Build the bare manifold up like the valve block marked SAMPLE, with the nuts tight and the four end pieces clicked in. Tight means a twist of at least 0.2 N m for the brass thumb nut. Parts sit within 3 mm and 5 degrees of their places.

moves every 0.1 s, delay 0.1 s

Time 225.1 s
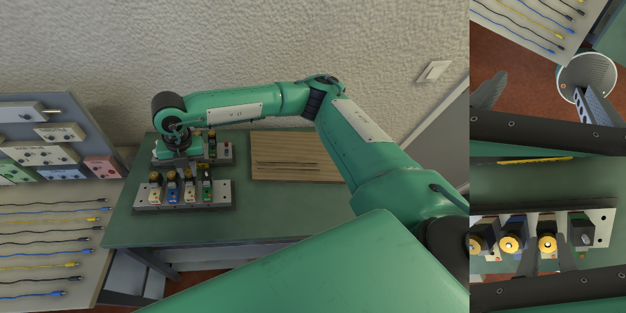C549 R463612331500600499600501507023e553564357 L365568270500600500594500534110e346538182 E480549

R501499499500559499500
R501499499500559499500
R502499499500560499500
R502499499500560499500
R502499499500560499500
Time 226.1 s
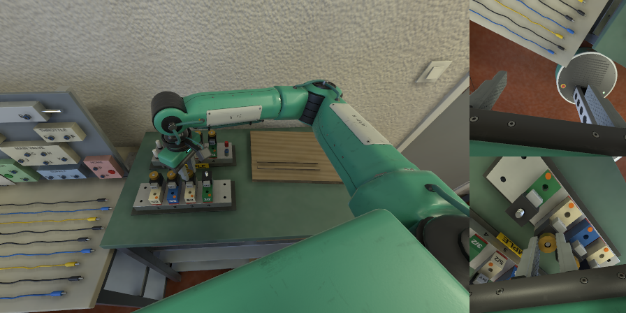C549 R463612331500600499444499417023e553567356 L365568270500600500594500534110e346538182 E480549

R502499499500559499500
R501499499500559499500
R501499499499560499500e499501500
R501499499499560499500
R501499499500560499500
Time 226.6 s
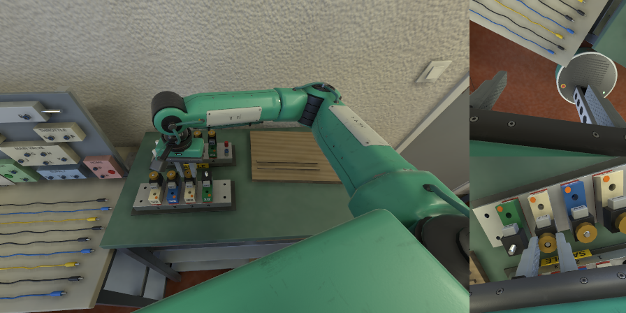C549 R463612331500600499401500514023e553569356 L365568270500600500594500534110e346538182 E480549

R501499499500559499500
R501499499500555499500
R501499499500534499500
R501499499500512500500
hold
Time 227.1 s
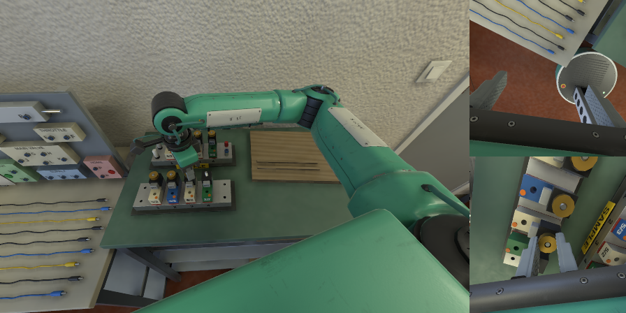C549 R463612331500600499445501584023e553570356 L365568270500600500594500534110e346538182 E480549

hold
R501499499500475500511
R501499499499451500500
R501499499499441500500
R502500499500440501500
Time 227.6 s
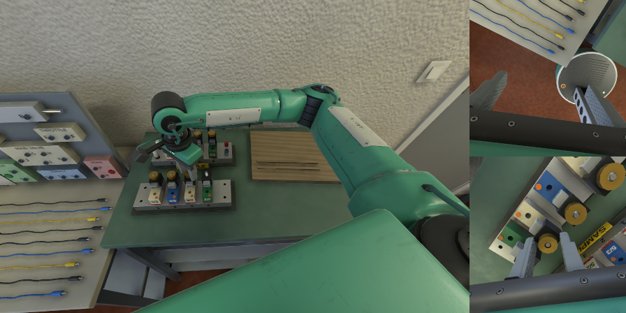C549 R463612331500600498420501560034e552570356 L365568270500600500594500534110e346539182 E480549

R502500499500440501500
R502499500500441501500
R501499500500441501500
R501499499500440501500
R501499499500440501500
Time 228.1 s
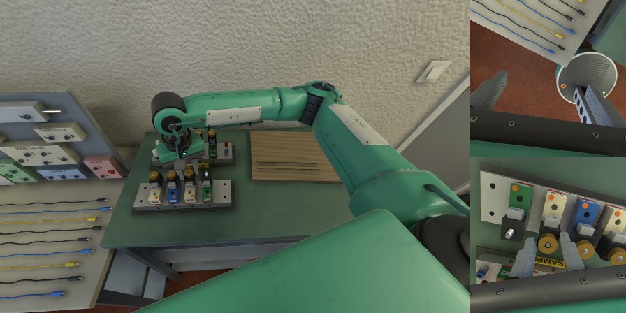C549 R463613331500600499417499445034e553568356 L365568270500600500594500534110e346538182 E480549

R501499499500441500500
R502499500500441500500
R501499500500440501500
R501499500500440501500
R501499499500441501500
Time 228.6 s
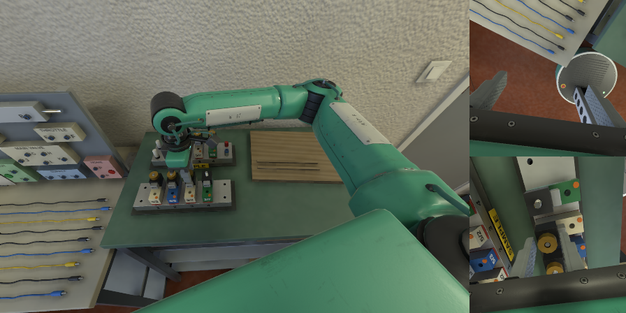C549 R463612331500600499502499400034e553567356 L365568270500600500594500534110e346538182 E480549

R501499499500441501500
R501500499500440500500
R502500499500440500500
R501499499499440500500
R501499500499441501500
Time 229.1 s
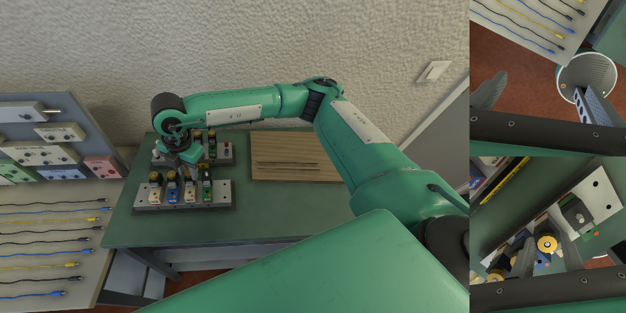C549 R463613331500600500595500468034e553565357 L365568270500600500594500534110e346538182 E480549

R501499500500441501500
R502499499500440501500
R501499499500440500500
R501500499500441500500
R501499499500441501500
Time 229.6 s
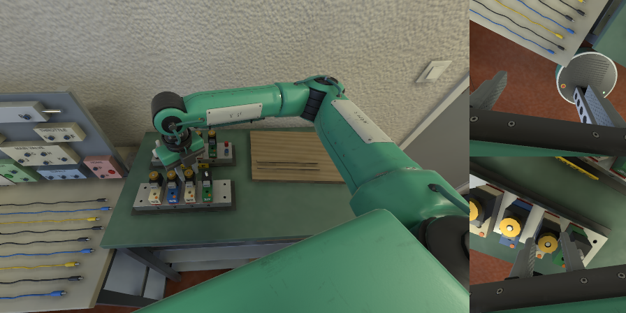C549 R463612331500600499570501571034e553564357 L365568270500600500594500534110e346538182 E480549

R501499500500440501500
R502499500500448501466
R501499499500490500500
R501499499500535500500
R501499499500556500500e500500500
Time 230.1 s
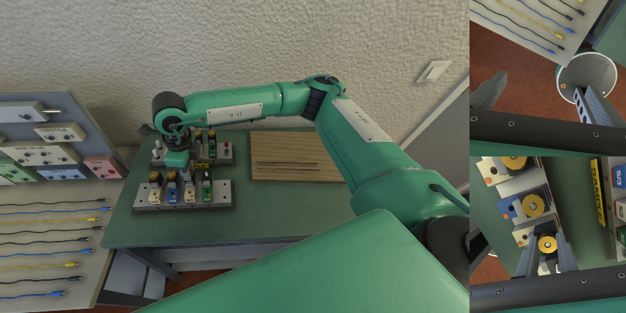C549 R463613331499600499516501599024e553564357 L365568270500600500594500534110e346538182 E480549

R501499499500560499500
R501499499500560499500
R501499499500560500500
R501499499500560500500
R501499499500560499500
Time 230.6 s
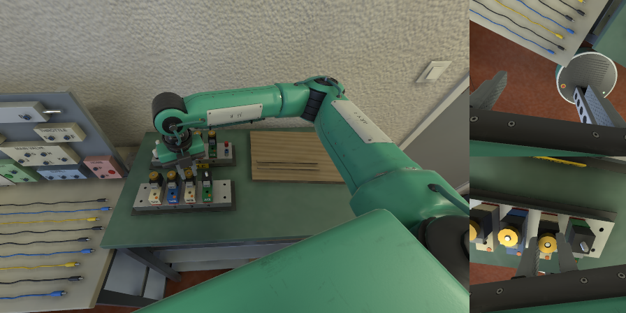C549 R463613331499600499596501529023e553565357 L365569270500600500594500534110e346539182 E480549

R501499499500559499500
R501499499500559499500e498500500
R501499499500560499500
R502499499500560499500
R502499499500560499500
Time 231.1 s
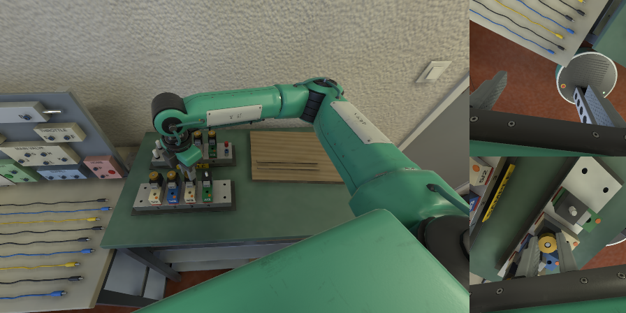C549 R463613331499600499568500427023e553566356 L365569270500600500594500534110e346539182 E480549

R502499499500560499500
R502499499500560499500
R502499499500560499500
R502499499500559499500
R502499499500559499500e498500500
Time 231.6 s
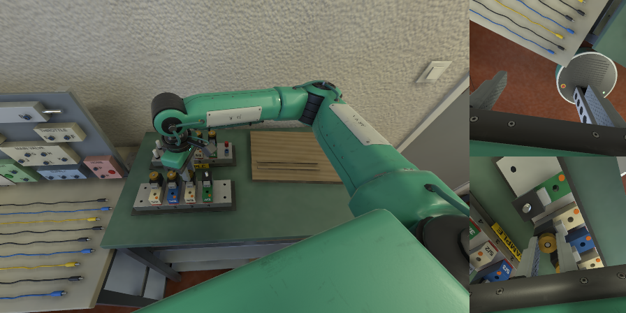C549 R463613331500600499464499407023e553568356 L365569270500600500594500534110e346539182 E480549

R502499499500560499500
R502499499500560499500
R502499499500560499500
R501499498500560499500
R501499498500560499500
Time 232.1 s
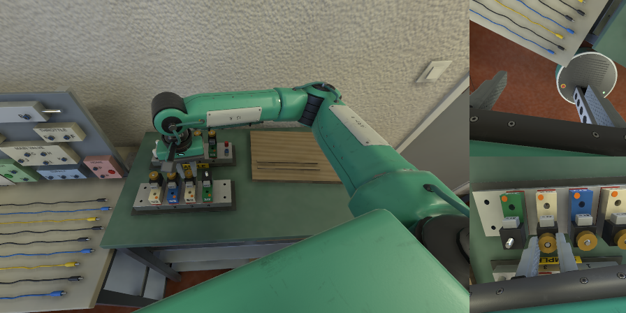C549 R463613331500600499400500491023e553569356 L365568270500600500594500534110e346538182 E480549

R501499498499560500500
R501499499499559500500
R501499499500550499511
R501499499500509499500
R501499499499466500500
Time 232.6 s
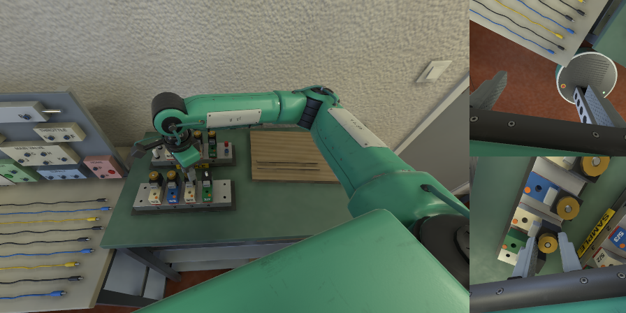C549 R463613331500600499436500577034e552571356 L365568270500600500594500534110e346539182 E480549

R502499499499445501500
R502500500500440501500
R501500500500440501500
R501499499500440500500
R501499499500440500500
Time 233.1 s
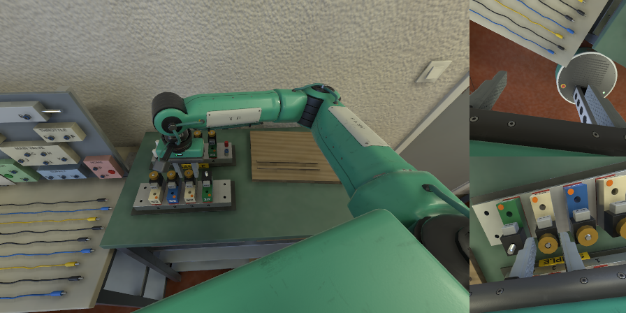C549 R463613331500600498401500486034e553570356 L365568270500600500594500534110e346538182 E480549

R501499499500441501500
R501499500500441501500
R502499500500440501500
R502499499500440501500
R501499499500441500500
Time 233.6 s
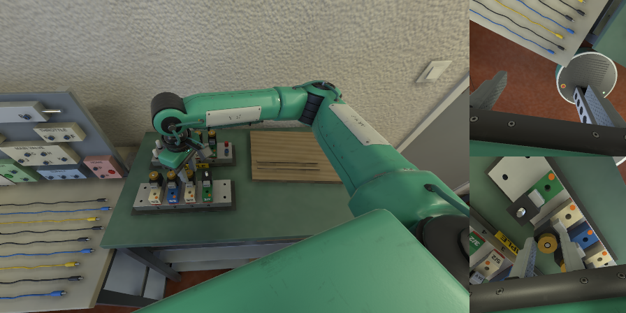C549 R463613331500600499469499405034e553568356 L365568270500600500594500534110e346538182 E480549

R501499499500441500500
R501499500500440501500
R501499500499440501500
R501499499499440500500
R501499499500441500500
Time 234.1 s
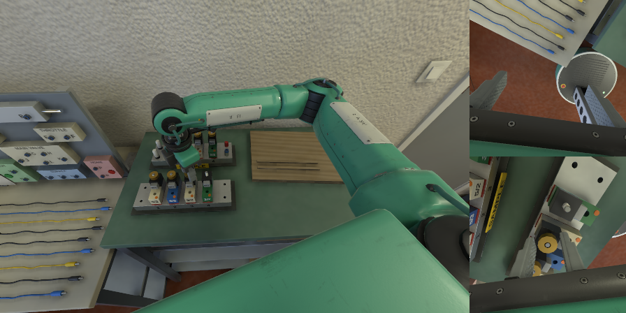C549 R463613331500600499572499431034e553566356 L365568270500600500594500534110e346538182 E480549

R501499499500441501500
R502500499500440501500
R502500500500440501500
R501499500500441500500
R501499499500441500500
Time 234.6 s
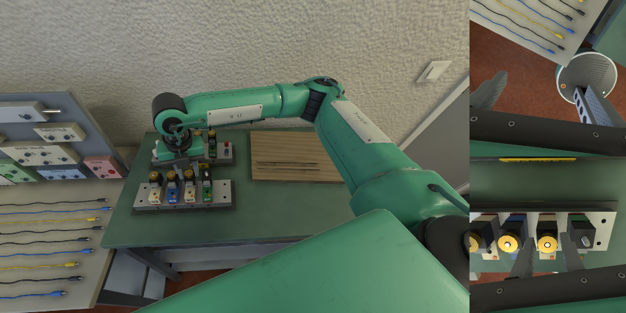C549 R463613331499600499597501523034e553565357 L365568270500600500594500534110e346538182 E480549

R501499499500440501500
R501499499500440501500
R501499499500440500500
R501499499500445500500
R501499500500465500500
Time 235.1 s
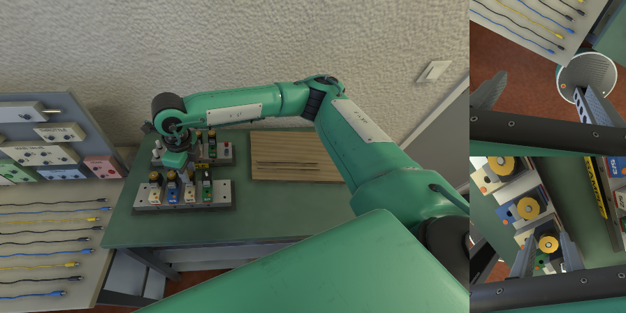C549 R463613331500600499511501599034e553564357 L365568270500600500594500534110e346538182 E480549

hold
hold
hold
R501499499500525500466
R501499499500550500500e500500500
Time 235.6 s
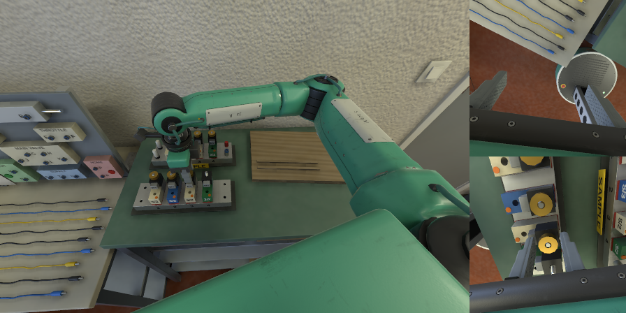C549 R463613331500600499495501600032e553564357 L365568270500600500594500534110e346538182 E480549

R502500499500559500500
R502500499500559500500
R502500499500560500500
R502500498500560499500
R501500498500560499500
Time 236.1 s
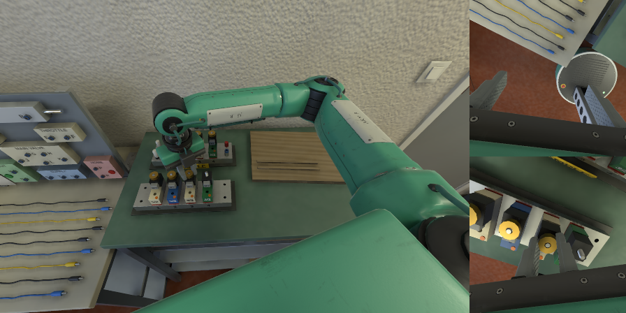C549 R463613331499600499581501559023e554565357 L365569270500600500594500534110e346539182 E480549

R501500498500560499500e497499500
R501500498500559499500
R501500498500559499500
R501500499500560499500
R501500499500560499500
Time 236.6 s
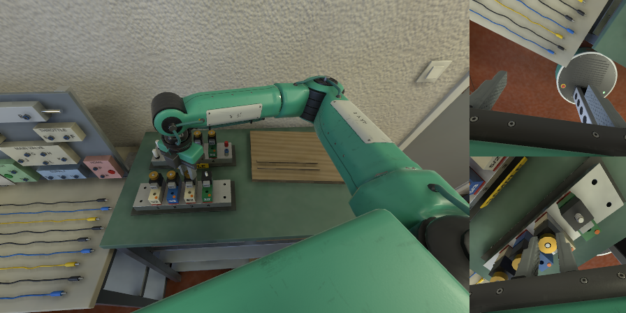C549 R463613331500600499583500444023e553565356 L365568270500600500594500534110e346539182 E480549

R501500499500560499500
R501500499500560500500
R501500499500560500500
R501500499500559500500
R501500499500559499500
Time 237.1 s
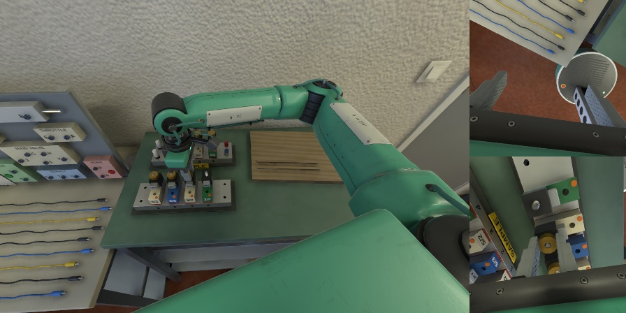C549 R463613331500600499486499401023e553567356 L365568270500600500594500534110e346538182 E480549

R501500499500560499500
R501500499500560500500
R501500499500560500500e500501500
R501500499500560499500
R501500499500560499500
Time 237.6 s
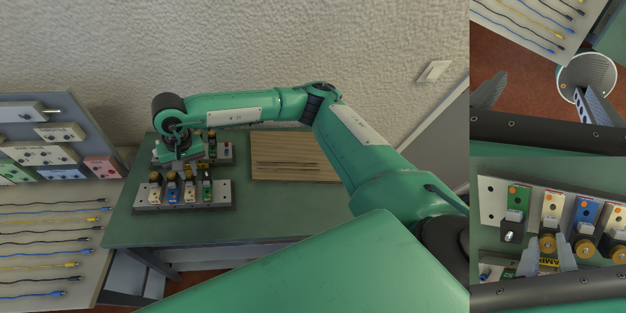C549 R463613331500600499409499459023e553568356 L365568270500600500594500534110e346538182 E480549

R501500499500560499500
R501500499500560499500
R501500499500559499500
R501500499500550499511
R502500499500509499500
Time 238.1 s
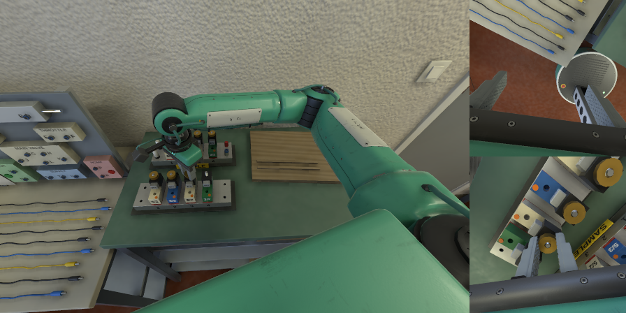C549 R463613331499600499423500564023e553570356 L365568270500600500594500534110e346538182 E480549

R502499499500466500500
R501499500500445500500
R501499500500440500500
R501499499500440500500
R502499499500440501500
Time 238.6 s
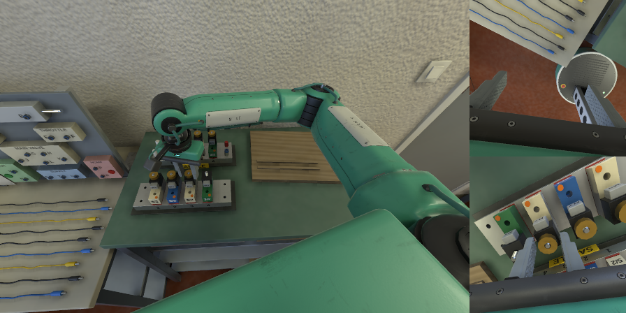C549 R463613331500600499400500508034e552569356 L365568270500600500594500534110e346538182 E480549

R502499500499440501500
R502499500500441500500
R501499499500441501500
R501499499500440501500
R501500500500440500500
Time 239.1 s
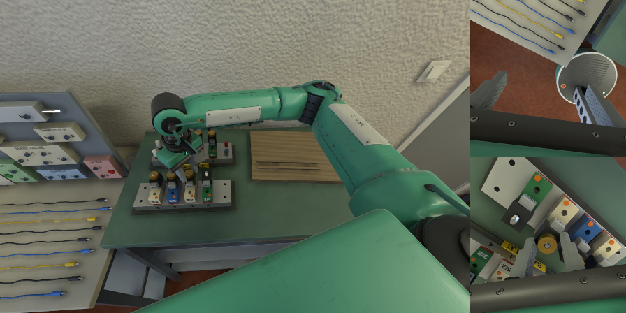C549 R463613331500600499449499414034e553568356 L365568270500600500594500534110e346538182 E480549

R501500499500440500500
R501499499499441501500
R501498500499441501500
R501499500500440501500
R501499499500440501500
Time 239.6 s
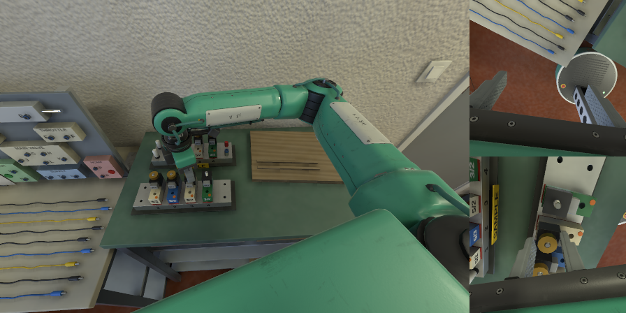C549 R463613331500600499555499416034e553566356 L365568270500600500594500534110e346538182 E480549

R502499499500441501500
R502499499500441500500
R501500499500440500500
R501500499500440501500
R501499500500441501500
